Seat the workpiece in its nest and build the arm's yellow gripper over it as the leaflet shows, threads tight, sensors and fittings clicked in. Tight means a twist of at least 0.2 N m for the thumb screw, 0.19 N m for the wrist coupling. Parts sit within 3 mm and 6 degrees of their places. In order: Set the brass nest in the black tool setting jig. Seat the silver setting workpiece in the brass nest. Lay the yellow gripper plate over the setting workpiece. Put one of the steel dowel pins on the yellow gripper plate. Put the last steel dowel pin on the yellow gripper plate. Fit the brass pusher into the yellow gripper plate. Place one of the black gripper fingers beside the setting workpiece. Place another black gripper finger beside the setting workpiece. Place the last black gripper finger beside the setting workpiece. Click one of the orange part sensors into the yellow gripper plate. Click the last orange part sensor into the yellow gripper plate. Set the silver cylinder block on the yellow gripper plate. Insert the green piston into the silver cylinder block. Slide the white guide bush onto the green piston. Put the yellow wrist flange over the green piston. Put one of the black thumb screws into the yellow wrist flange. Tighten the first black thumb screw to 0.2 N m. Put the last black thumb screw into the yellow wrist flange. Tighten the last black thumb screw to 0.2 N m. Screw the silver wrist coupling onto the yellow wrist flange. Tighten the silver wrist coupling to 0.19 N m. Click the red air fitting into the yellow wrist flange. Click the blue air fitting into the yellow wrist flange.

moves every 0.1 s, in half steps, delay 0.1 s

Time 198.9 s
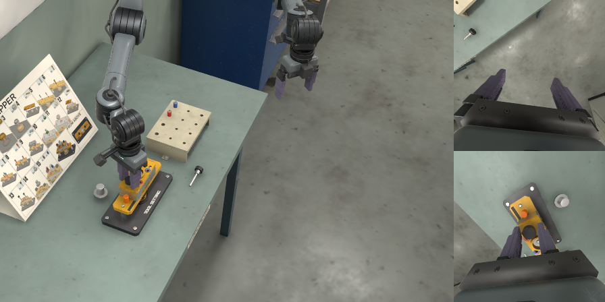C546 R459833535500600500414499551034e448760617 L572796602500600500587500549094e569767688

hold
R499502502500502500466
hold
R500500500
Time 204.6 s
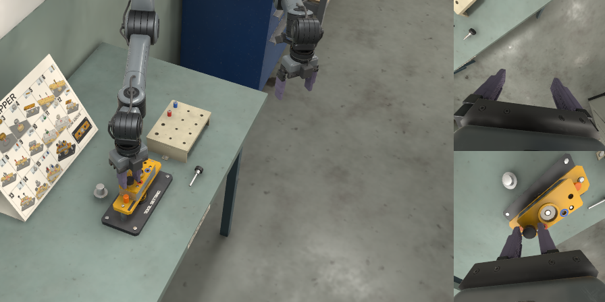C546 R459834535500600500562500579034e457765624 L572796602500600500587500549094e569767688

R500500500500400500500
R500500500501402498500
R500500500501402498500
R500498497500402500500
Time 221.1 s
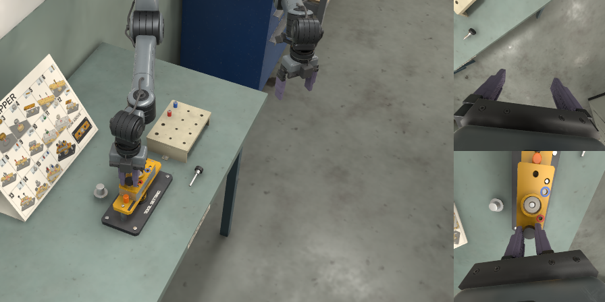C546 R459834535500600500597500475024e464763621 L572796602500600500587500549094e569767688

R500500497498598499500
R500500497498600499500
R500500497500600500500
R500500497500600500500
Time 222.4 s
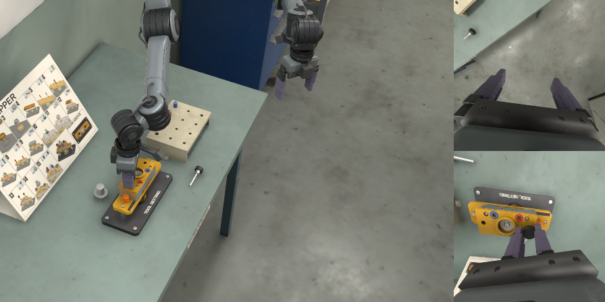C546 R459834535500600500496500400030e473755612 L572796602500600500587500549094e569767688

hold
hold
R503500500500484500500
R501500498500444500500
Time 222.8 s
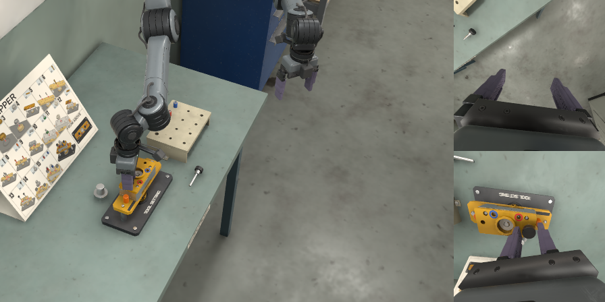C546 R459834535500600500501500400034e472756613 L572796602500600500587500549094e569767688

R500500500500412500500
R499500502500402500500
R499502502498402499500
R500502500498402499500
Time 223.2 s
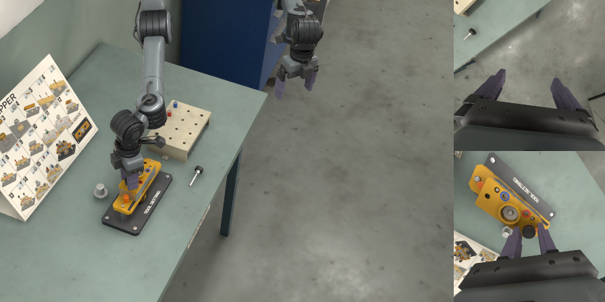C546 R459834535500600500567500426034e467761618 L572796602500600500587500549094e569767688

R500500500500400500500
R500498500500400500500
R500500500500402500500
R500502500501402498500
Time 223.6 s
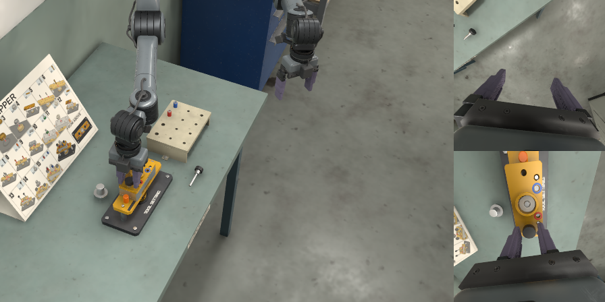C546 R459834535499600500600501494034e462764623 L572796602500600500587500549094e569767688

R500500500501402498500
R500500500498402499500
R500500500498402499500
R500500500500402500500
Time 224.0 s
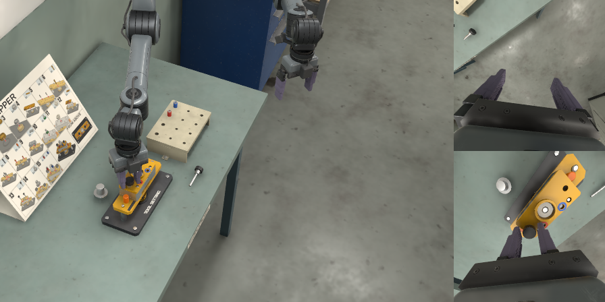C546 R459834535500600500576500566034e458765624 L572796602500600500587500549094e569767688

R500500500500402500500
R500500500500402500500
R500500500501402498500
R500500500501402498500
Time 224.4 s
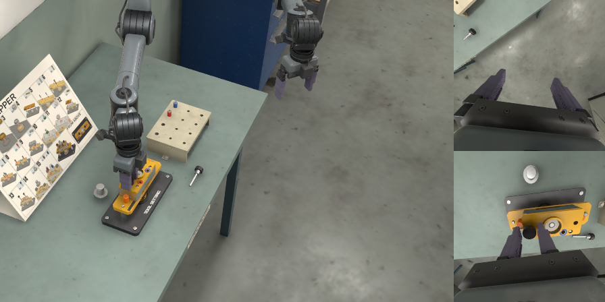C546 R459834535500600500509500600034e454764623 L572796602500600500587500549094e569767688

R498498499500402500500
R500500500500400500500
R500500500501400498500e482488484
R501500498501402498500
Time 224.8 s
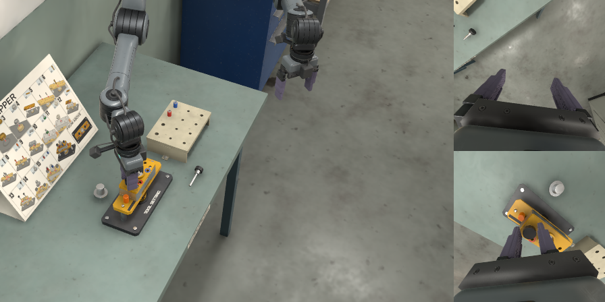C546 R459834535499600500436499577034e450762619 L572796602500600500587500549094e569767688

R501500498498418499500
R498498499500456500500
hold
hold
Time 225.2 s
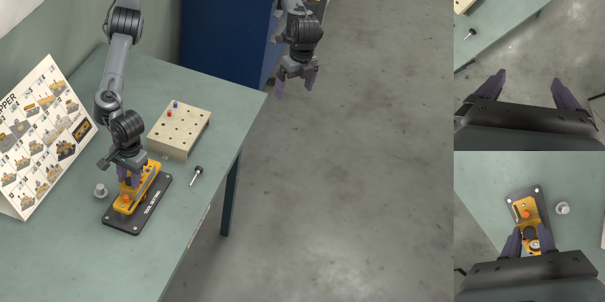C546 R459834535499600500412499547034e447760617 L572796602500600500587500549094e569767688

R500502500500502500466
hold
hold
hold
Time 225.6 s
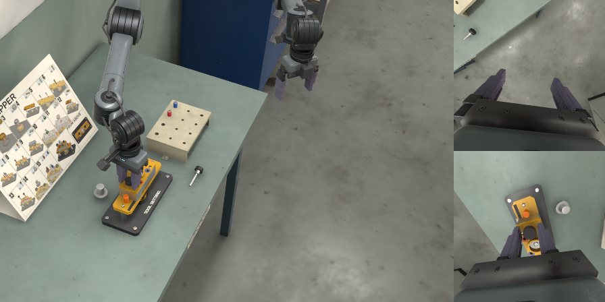C546 R459834535499600500412499548026e447760617 L572796602500600500587500549094e569767688

hold
hold
R500500500500516500500
R500500500500552500500
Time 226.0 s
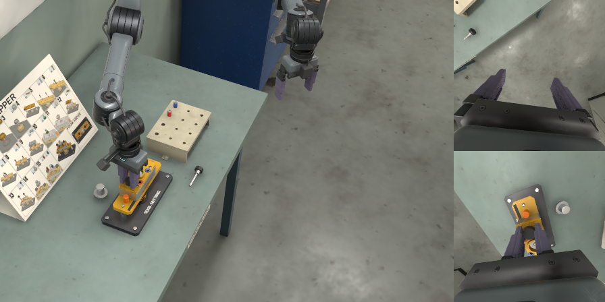C546 R459834535500600500415500552024e448760617 L572796602500600500587500549094e569767688

R500500500500582500500
R500500500500594500500
R502500501500596500500
R503500500498596499500
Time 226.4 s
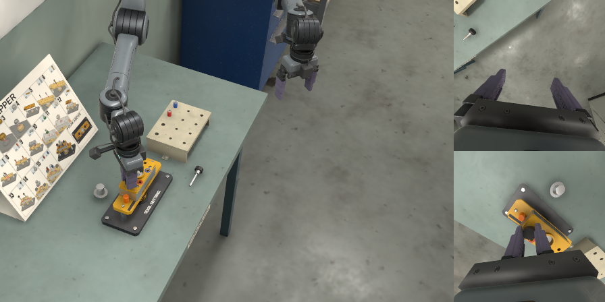C546 R459834535499600500466500594024e452763621 L572796602500600500587500549094e569767688

R501500498498594499500
R501500498498594499500
R501500498498596499500
R501500498498596499500
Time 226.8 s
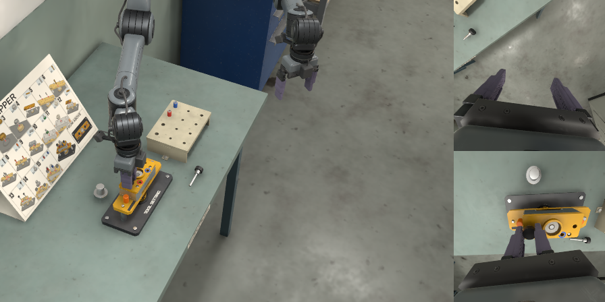C546 R459834535500600500538500592024e456765624 L572796602500600500587500549094e569767688

R501500498498596499500
R501500498500594500500
R501500498500580500500
R501500498498542499500
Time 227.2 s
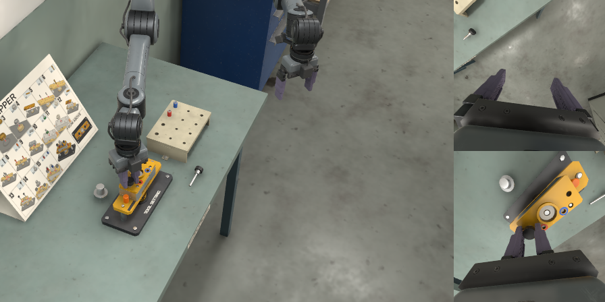C546 R459834535500600500588500547024e459765624 L572796602500600500587500549094e569767688

hold
R500498497500502500500
hold
hold
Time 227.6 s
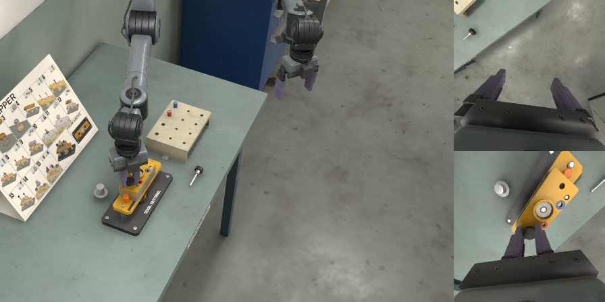C546 R459834535500600500591500542024e459765624 L572796602500600500587500549094e569767688

R500500497500528500500
R500500497500556500500
R500500497498564499500
R500500497498566499500e518492489
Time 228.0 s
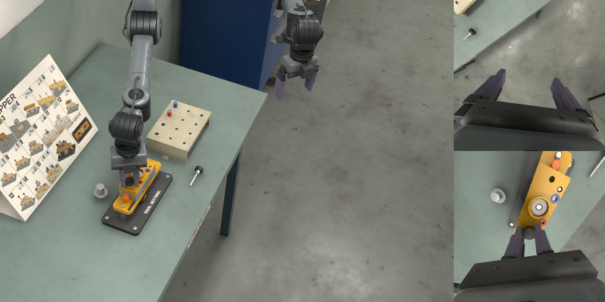C546 R459834535500600500599500516024e460765624 L572796602500600500587500549094e569767688

R500500497500568500500
R500500497500568500500
R500500497498566499500
R500500497500566500500
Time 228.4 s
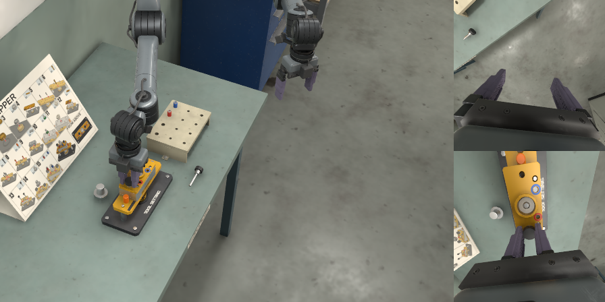C546 R459834535500600500592500461024e464763621 L572796602500600500587500549094e569767688

R500500500500498500500
hold
hold
R500500500
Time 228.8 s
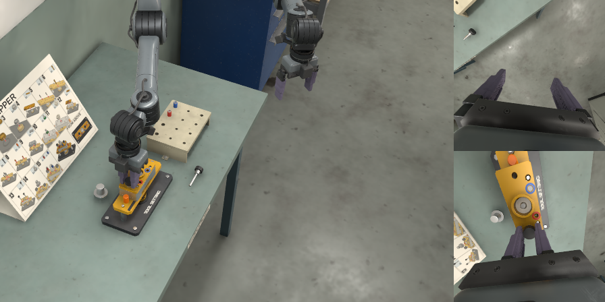C546 R459834535500600500592500461024e464763621 L572796602500600500587500549094e569767688

hold
hold
R500500500500520500500
R500500500500550500500
R500500500500568500500
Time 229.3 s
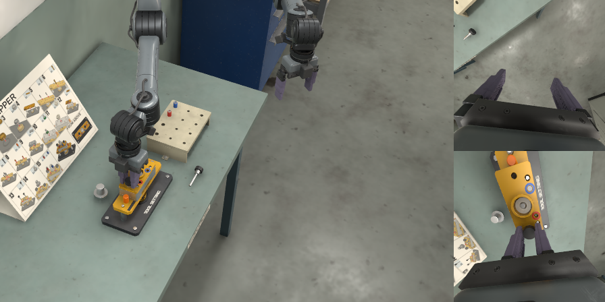C546 R459834535500600500587500451025e465762620 L572796602500600500587500549094e569767688

R500500500500572500500
R500500500500574500500
R500500500500574500500
R500500500500572500500
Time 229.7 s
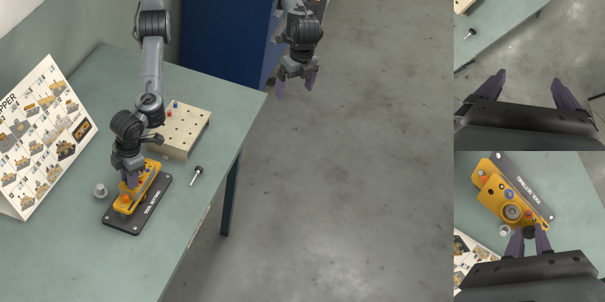C546 R459834535500600500549500413025e469759616 L572796602500600500587500549094e569767688

R500500500500572500500
R500500500500550500500
R500500500500520500500
hold
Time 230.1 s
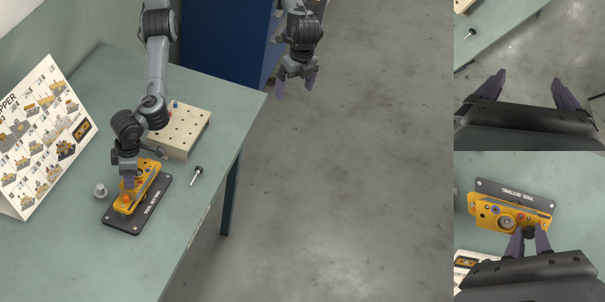C546 R459834535500600500509500400024e472756614 L572796602500600500587500549094e569767688

hold
R500500500500502500514
R500500500500502500510
hold
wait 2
